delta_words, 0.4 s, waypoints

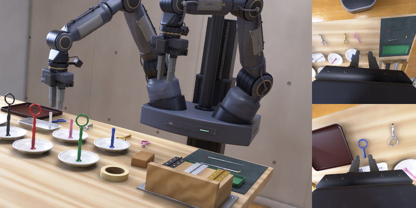R -307 358 1465, 2 100 3, 82 1 -58, 26. L 51 191 1309, 0 100 0, 80 0 -60, 25. Camera 1223, 3 21 98, 99 -12 0

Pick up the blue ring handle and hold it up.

R left 1 down 16 tipnear 2 ccw 5 tipleft 2 L right 0 tipaway 0
